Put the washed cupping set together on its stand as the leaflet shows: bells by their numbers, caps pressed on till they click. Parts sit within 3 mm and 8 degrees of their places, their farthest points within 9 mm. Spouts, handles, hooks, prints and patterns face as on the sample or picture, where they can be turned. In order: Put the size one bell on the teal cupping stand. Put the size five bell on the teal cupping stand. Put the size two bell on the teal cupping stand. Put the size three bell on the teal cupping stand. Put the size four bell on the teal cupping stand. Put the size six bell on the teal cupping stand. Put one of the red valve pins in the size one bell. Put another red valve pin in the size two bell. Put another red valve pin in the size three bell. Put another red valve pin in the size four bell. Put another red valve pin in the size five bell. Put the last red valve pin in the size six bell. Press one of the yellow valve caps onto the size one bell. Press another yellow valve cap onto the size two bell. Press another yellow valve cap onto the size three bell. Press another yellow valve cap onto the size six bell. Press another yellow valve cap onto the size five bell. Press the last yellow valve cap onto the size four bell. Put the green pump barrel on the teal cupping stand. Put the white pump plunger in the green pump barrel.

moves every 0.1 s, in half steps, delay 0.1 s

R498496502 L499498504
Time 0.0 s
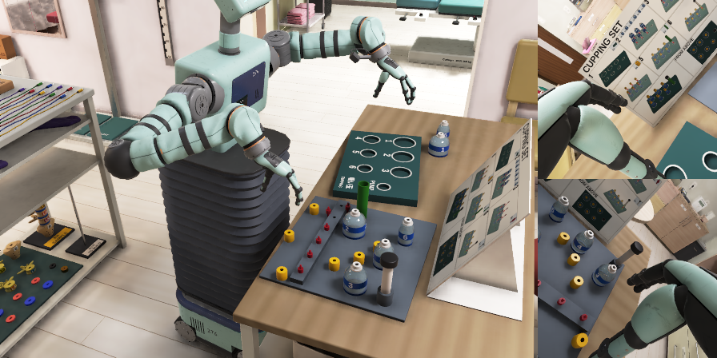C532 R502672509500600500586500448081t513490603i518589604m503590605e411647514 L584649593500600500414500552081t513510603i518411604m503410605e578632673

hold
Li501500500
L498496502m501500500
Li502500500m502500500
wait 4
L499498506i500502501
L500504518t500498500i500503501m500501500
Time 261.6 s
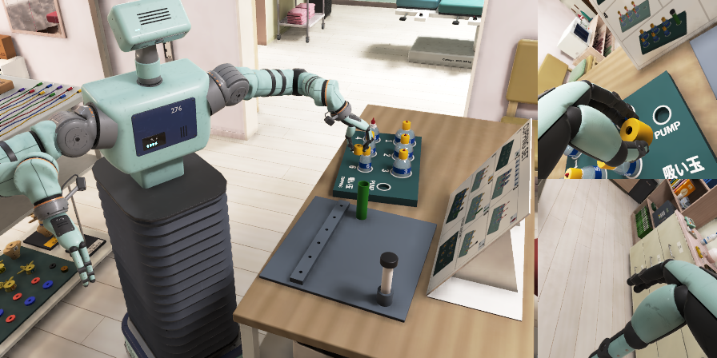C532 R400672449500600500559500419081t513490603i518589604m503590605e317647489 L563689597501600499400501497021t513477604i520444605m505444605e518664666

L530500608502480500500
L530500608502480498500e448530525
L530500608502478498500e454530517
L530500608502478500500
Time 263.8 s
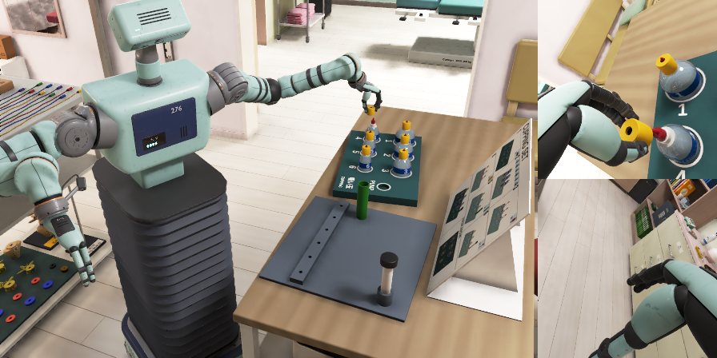C532 R400672449500600500559500419081t513490603i518589604m503590605e317647489 L585693671502600501410502455021t512477604i520444605m505444605e496676678

hold
hold
L507506496500500498500
L515514493
L513520493500500498500
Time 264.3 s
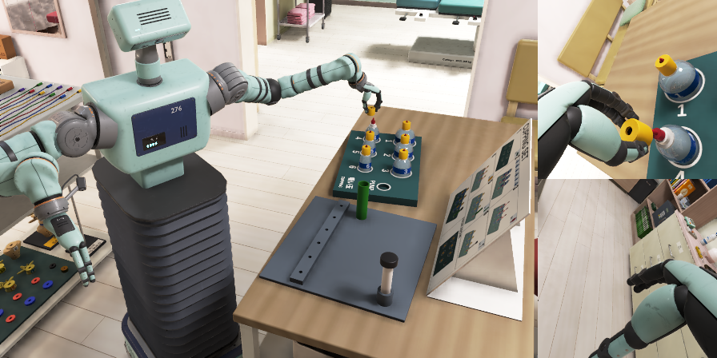C532 R400672449500600500559500419081t513490603i518589604m503590605e317647489 L586694671502600501411503455021t512477604i520444605m505444605e496676677

L504522497500500498500
L498520500
L498516500500500498500
L498514500
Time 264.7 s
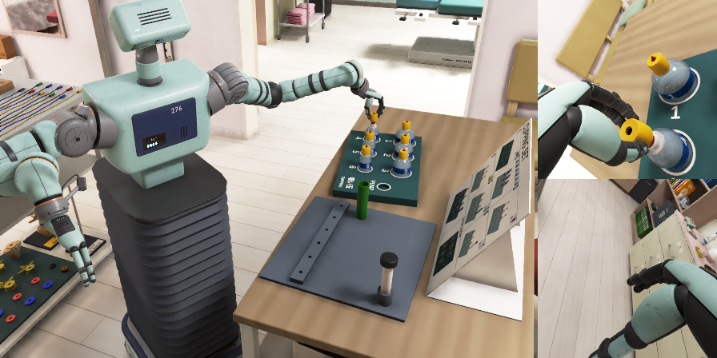C532 R400672449500600500559500419081t513490603i518589604m503590605e317647489 L588699670503600501411503455021t512477604i520444605m505444605e496679676

L498514502
L498516502
L498514500
L498506500
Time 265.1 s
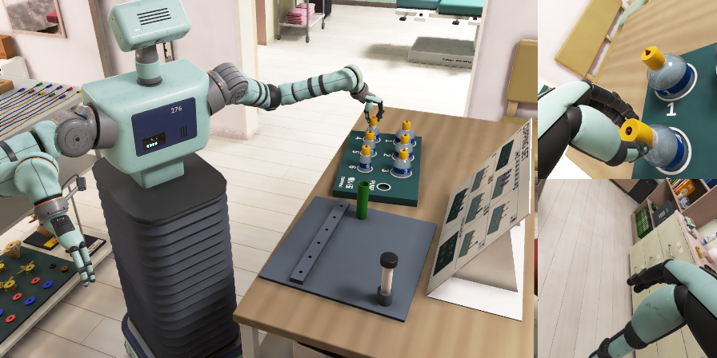C532 R400672449500600500559500419081t513490603i518589604m503590605e317647489 L588703670504600501411504455021t512477604i520444605m505444605e495681675

hold
hold
L498500500t503479493i499511497m500509497
Lt504472489i498515496m500513496
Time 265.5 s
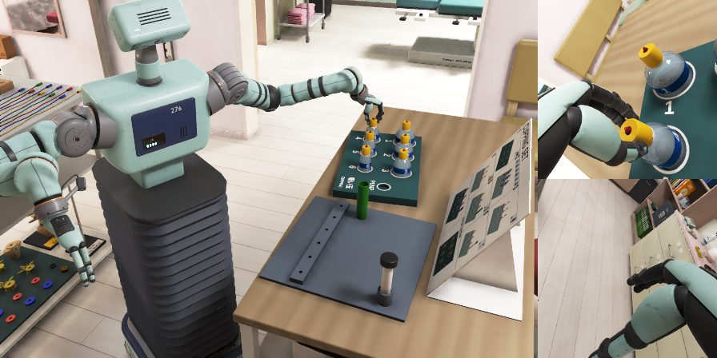C532 R399672449500600500559500419081t513490603i518589604m503590605e317647489 L588704670504600501411504455021t511477604i520444605m505444605e495681675

L500504502t504472488i498515495m500513495
L500508502i498516495m500514495
L498512500
L500516500t504473489
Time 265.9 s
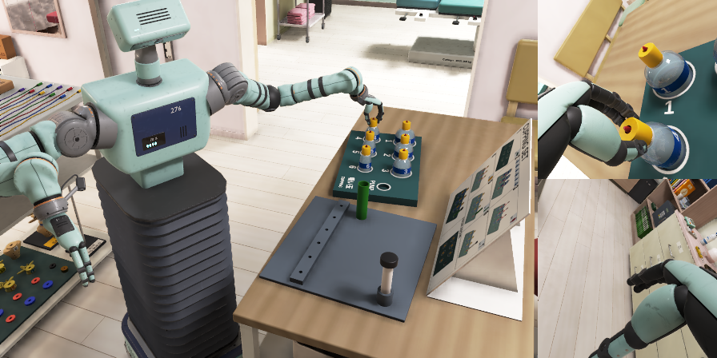C532 R399672449500600500559500419081t513490603i518589604m503590605e317647489 L588705670504600501411504455019t512476604i520444605m505444605e495681675

L500516500
L500518500
L500520502
L500522502
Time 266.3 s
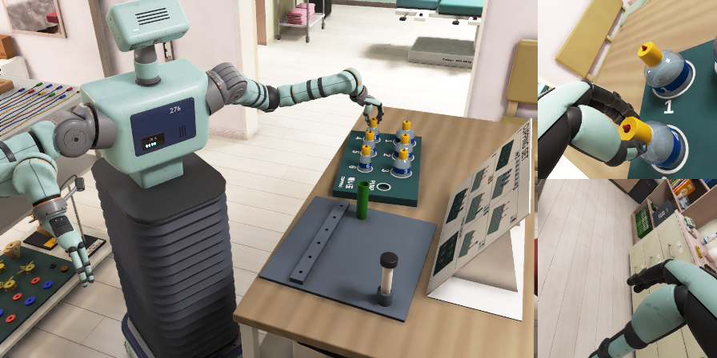C532 R399672449500600500559500419081t513490603i518589604m503590605e317647489 L587705670505600501411505455019t511475604i521444605m506444605e495682675

hold
L500522500
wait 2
L500512502t504476490i498514495m499514494
L500504502t504479492i498512496m499512495
L502498502t503481494i498511497m499511496
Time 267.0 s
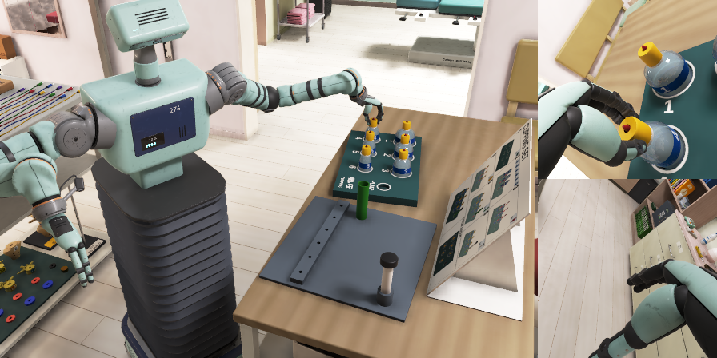C532 R399672449500600500559500419081t513490603i518589604m503590605e317647489 L587705670505600501411505455019t511475604i521444605m505444605e495682675

L500492500t503483495i498510498m500509497
L498490500t503484495i498509498m500508497
L498488500t502484495i499508498
Lt502485496m500507498
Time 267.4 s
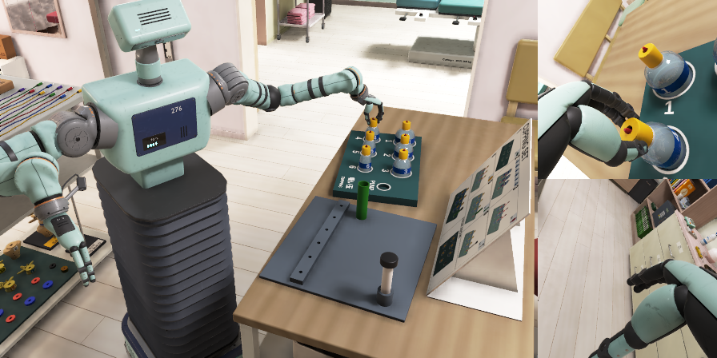C532 R400672449500600500559500419081t513490603i518589604m503590605e317647489 L588704670504600501411504455020t512477604i520444605m505444605e495681675

Lt501486496
Li499507498
Lm500506498
Lt501486496
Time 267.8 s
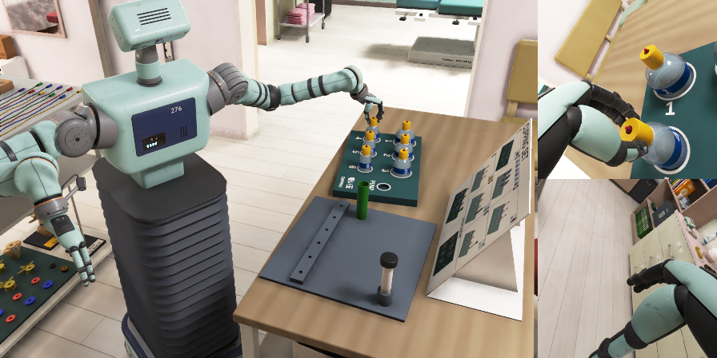C532 R400672449500600500559500419081t513490603i518589604m503590605e317647489 L588703670504600501411504455020t512477604i521444605m505444605e495681675

L498500500
L498502500
hold
L498500502t501490498i499505499m500505499
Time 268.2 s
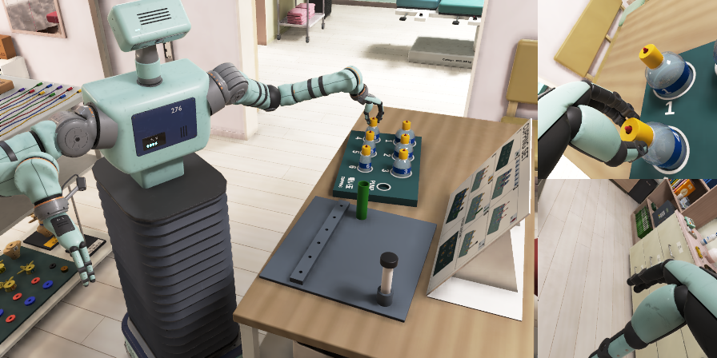C532 R400672449500600500559500419081t513490603i518589604m503590605e317647489 L588704670504600501411504455020t511477604i521444605m505444605e495681675

Lt500497499i500502499m500502499
Lt500501500i500499500m500499500
Lt500501500i500499500
Lt500501500i500498500m500498500
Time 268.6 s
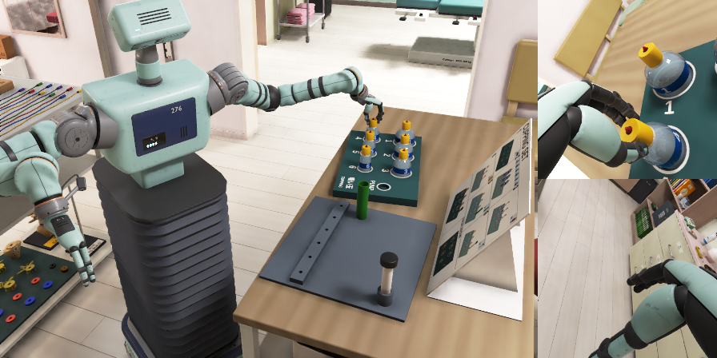C532 R400672449500600500559500419081t513490603i518589604m503590605e317647489 L588704670504600501411504455023t511479604i521443605m506443606e495681675

Lt500502500i500497500m500497500
Lt500505500i500494500m500494500
Lt501506500m500494500
Li499496500
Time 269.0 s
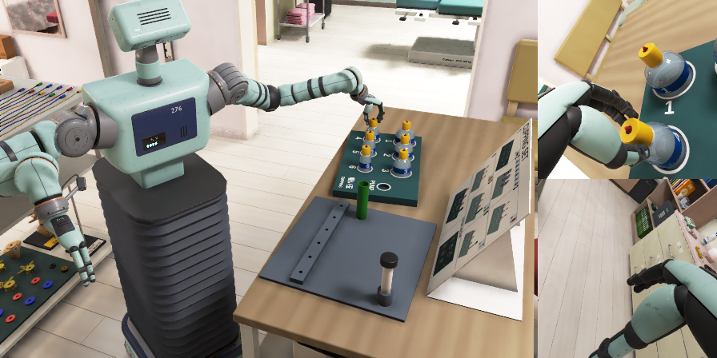C532 R400672449500600500559500419081t513490603i518589604m503590605e317647489 L588704670504600501411504455031t511482604i521438605m506438606e495681675

hold
Lt501501500
hold
L498494500
L498478500
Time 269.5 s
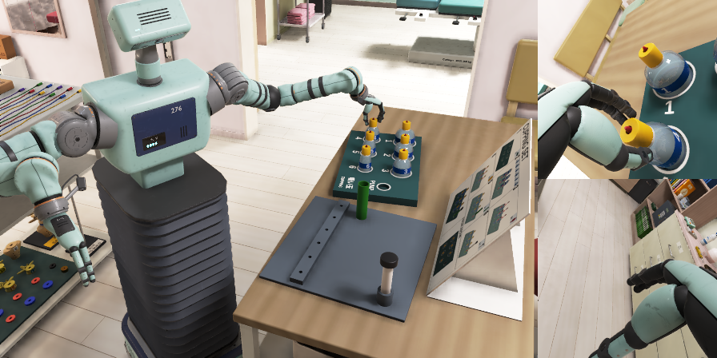C532 R400672449500600500559500419081t513490603i518589604m503590605e317647489 L588704670504600501411504455037t513485604i520435605m506435606e495681675

L497464496t500503500i500498500m500498500e508492500
L494458479500502500500t500505500i500496500m500496500
L489458457500504500500t500504500
L482464432500512500500
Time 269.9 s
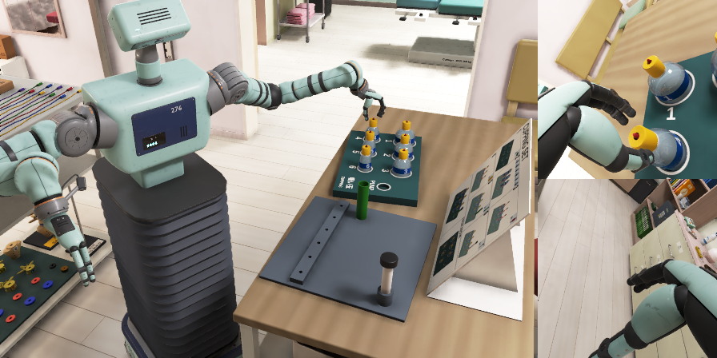C532 R400672449500600500559500419081t513490603i518589604m503590605e317646489 L587697667504600501410504456043t513488604i520433605m506433606e496680675

L478472411500518500500
L474480399500520502500
L473486393498522502500
L473490393498524502500
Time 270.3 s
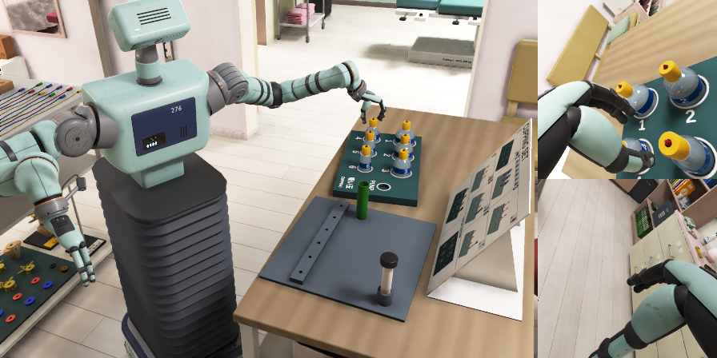C532 R400672449500600500559500419081t513490603i518589604m503590605e317646489 L582692647504600501405504468045t512490604i520432605m506431606e498678675

L473492393498524502500
L474492391498524502500
L474492391498524502500
L472490391498524502500
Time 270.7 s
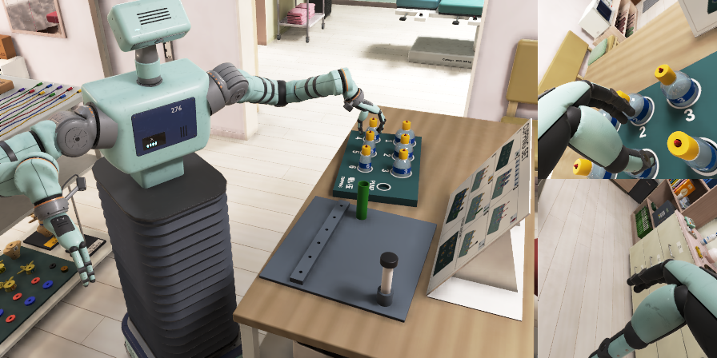C532 R400672449500600500559500419081t513490603i518589604m503590605e317646489 L576691623503600501401503486045t512490604i520432605m506431606e504676672

L473490393498524502500e549484470
L473490393498524502500e552484463
L473490393498524502500
L475490393498524502500
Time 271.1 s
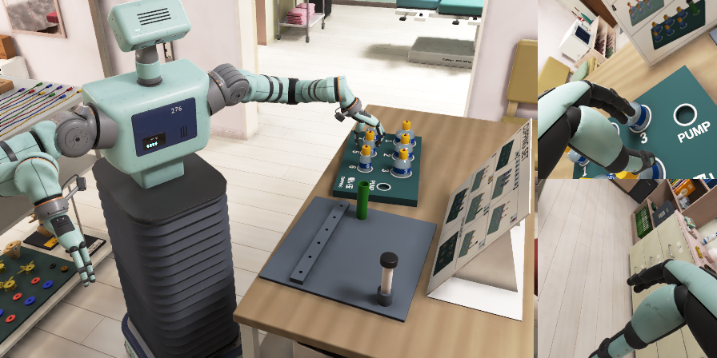C532 R400672449500600500559500419081t513490603i518589604m503590605e317647489 L570690599502600501400502503045t512490604i520432605m506431606e515672666

L475492393496524503500
L472494391496524503500e553480439
L473494395498524500500e549490429
L477496407498520500500e541498431
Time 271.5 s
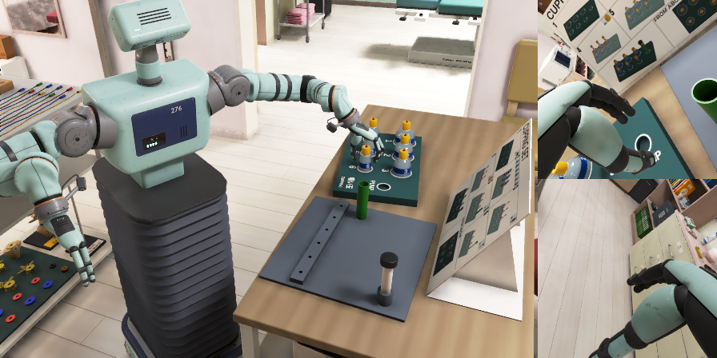C532 R400672449500600500559500419081t513490603i518589604m503590605e317646489 L564689576501600501402500521045t512490604i520432605m506431606e528665654

L480502420498514502500e531508439
L485508444498508502500
L491510465496504501500
L495506485
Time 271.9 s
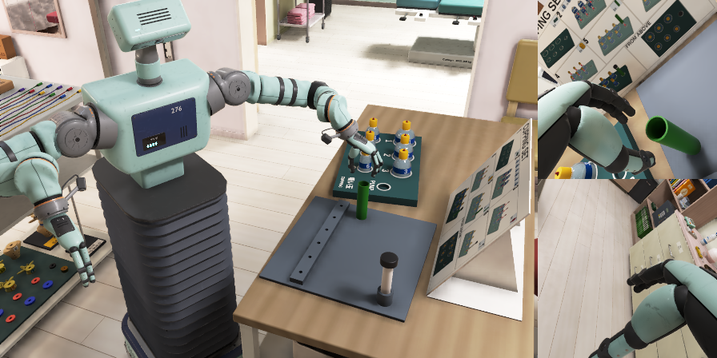C532 R400672449500600500559500419081t513490603i518589604m503590605e317646489 L561690561500600501404500529045t512490604i520432605m506431606e534665641

hold
hold
hold
L501512496
L502526491
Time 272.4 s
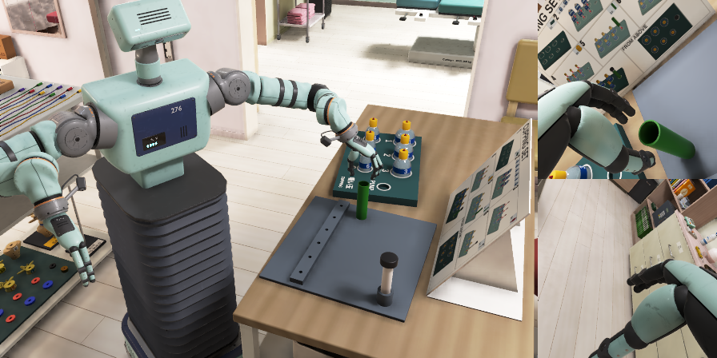C532 R400672449500600500559500419081t513490603i518589604m503590605e317646489 L560691560500600499404500530045t512490604i520432605m506431606e535667639

L503532493
L501534496
L500532498
L498526502
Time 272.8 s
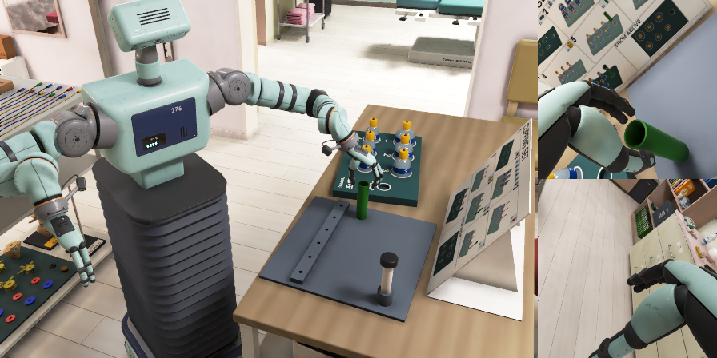C532 R400672449500600500559500419081t513490603i518589604m503590605e317646489 L561698558500600499404500530045t512490604i520432605m506431606e533672638

L498522502
L498516502
L498508502
hold
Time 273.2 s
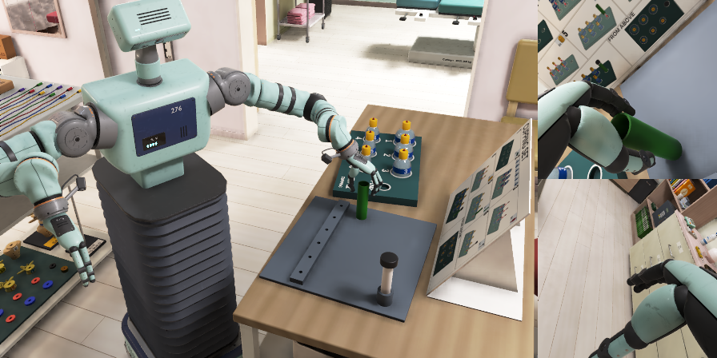C532 R400672449500600500559500419081t513490603i518589604m503590605e317646489 L561704558500600499404500530045t512490604i520432605m506431606e532675638

hold
Lt500496500i500503500m500503500
Lt500494500i500505500m500506500
Li500505500
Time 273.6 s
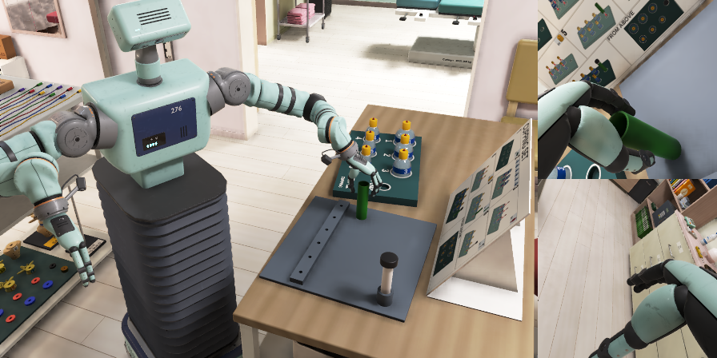C532 R400672449500600500559500419081t513490603i518589604m503590605e317646489 L561704558500600499404500530042t513488604i520433605m506433606e532675639

Lt500495500i500505500m500506500
Lt500496500i500505500m500506500
Lt500496500i500505500m500506500
Lt500496500i500505500m500506500
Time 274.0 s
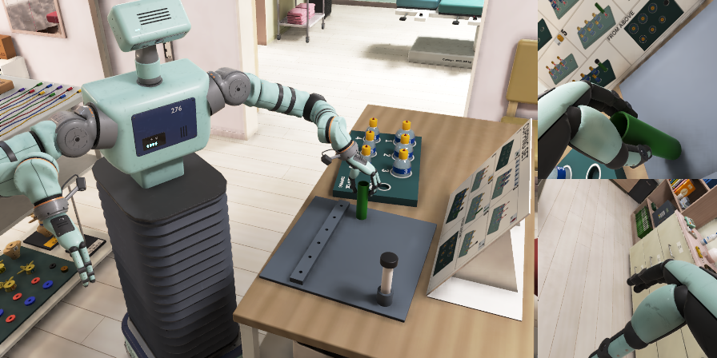C532 R400672449500600500559500419081t513490603i518589604m503590605e317646489 L561704558500600499404500530029t513482604i520440605m506441606e532675639

Lt500501500i500505500m500501499
Li500506500
Lt500494499i500502500m500504499
Lt501487498i499502499m500507499
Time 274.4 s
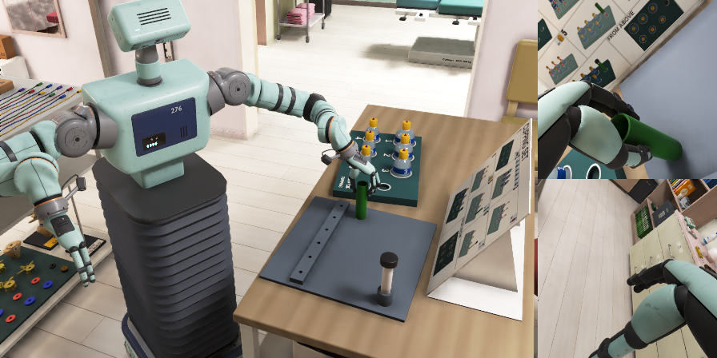C532 R400672449500600500559500419081t513490603i518589604m503590605e317646489 L561704558500600499404500530028t512484605i520444606m506442605e532675639

Lt501489498i499501499m500505499
Lt501490498i499503499m499505498
Lt501490498i500504499m499506498
hold
